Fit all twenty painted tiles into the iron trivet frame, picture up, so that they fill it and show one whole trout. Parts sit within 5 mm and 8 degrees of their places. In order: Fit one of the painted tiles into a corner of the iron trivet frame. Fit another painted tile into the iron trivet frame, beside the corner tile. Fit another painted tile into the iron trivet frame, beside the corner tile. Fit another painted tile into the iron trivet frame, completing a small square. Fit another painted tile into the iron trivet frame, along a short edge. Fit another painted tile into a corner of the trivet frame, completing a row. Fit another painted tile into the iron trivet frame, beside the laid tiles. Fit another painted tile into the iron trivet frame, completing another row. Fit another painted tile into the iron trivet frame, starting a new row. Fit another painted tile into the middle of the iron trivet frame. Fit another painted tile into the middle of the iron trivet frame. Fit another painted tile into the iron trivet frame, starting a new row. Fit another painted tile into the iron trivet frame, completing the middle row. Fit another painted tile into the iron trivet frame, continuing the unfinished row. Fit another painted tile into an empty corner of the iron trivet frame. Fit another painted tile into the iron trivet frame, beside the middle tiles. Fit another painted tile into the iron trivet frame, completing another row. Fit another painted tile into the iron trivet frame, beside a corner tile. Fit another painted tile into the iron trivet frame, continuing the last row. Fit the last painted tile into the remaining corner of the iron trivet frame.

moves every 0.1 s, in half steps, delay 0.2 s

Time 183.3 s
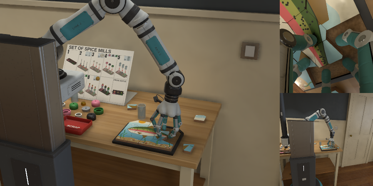C523 R526683576485599493594512468063t500460647i537488647m523532647r477532646l462488647e473540582

R519480521504472499500r499502500
R538486537509452499500
R555488552512430499500
R565492562513418498500
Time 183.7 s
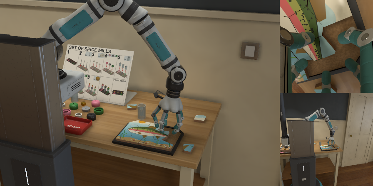C523 R531678580487599494599513489070t500456647i541487647m525535647r474535646l459487647e472540584

R568494567512414497500
R568496567512412497500
R567496566511412495500
R567498566511412495500
